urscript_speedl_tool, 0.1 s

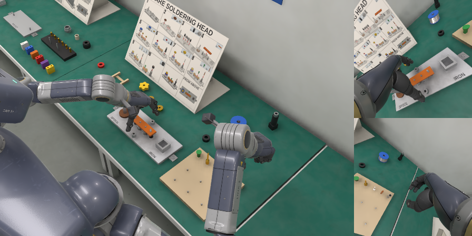R 193 905 653, 0 100 0, 74 0 67, 30, tips 15 24 124, 24 69 125, 6 69 125, -10 40 66, -22 39 59. L -123 1034 920, 1 100 -2, -75 -1 -66, 96, tips 15 12 123, 24 -106 124, 6 -106 125, -10 -40 66, -22 -39 60. Base. Camera 1097, 0 74 67, 100 0 0

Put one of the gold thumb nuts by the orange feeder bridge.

speedl(in_tool([0.000, 0.000, 0.000, 0.00, 0.00, 0.00]), a=5) # right
rq_move(174) # right
set_thumb([0.000, 0.000, 0.000]) # right
set_index([0.000, 0.000, 0.000]) # right
set_middle([0.000, 0.000, 0.000]) # right
set_ring([0.000, 0.000, 0.000]) # right
set_little([0.000, 0.000, 0.000]) # right
speedl(in_tool([-0.003, -0.004, -0.049, 0.00, 0.00, 0.00]), a=5) # left
rq_move(44) # left
set_thumb([-0.001, -0.039, 0.001]) # left
set_index([0.000, 0.035, 0.003]) # left
set_middle([-0.001, 0.035, 0.000]) # left
set_ring([0.000, 0.000, 0.000]) # left
set_little([0.000, 0.000, 0.000]) # left
set_base([0.000, 0.000, 0.00])
